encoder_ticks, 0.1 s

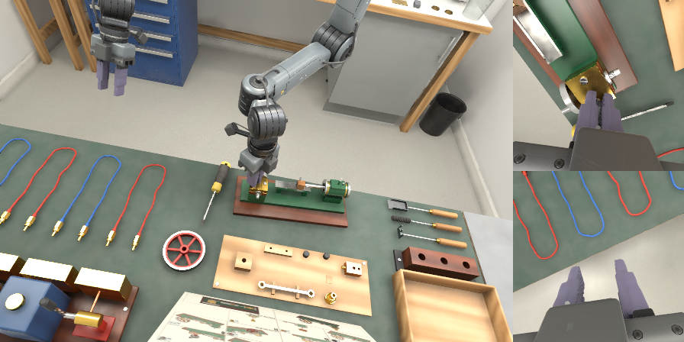R joints -25 11 9 124 -44 -69 45, 358 -280 201, 42 0 -91, 0 -100 0, 40. L joints -2 -3 -22 90 63 -85 27, 381 159 100, 2 0 -100, 93 -36 2, 8. Torso joints 786. Base. Camera 858 271 768, -60 -14 -79, -38 91 13
1761,2178,2152,3458,1552,1265,2555,40,2025,2012,1796,3068,2770,1079,2360,8,786,0,0,2048

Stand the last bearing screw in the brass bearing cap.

1761,2177,2153,3458,1551,1265,2555,40,2030,2015,1793,3064,2773,1070,2361,18,786,0,0,2048
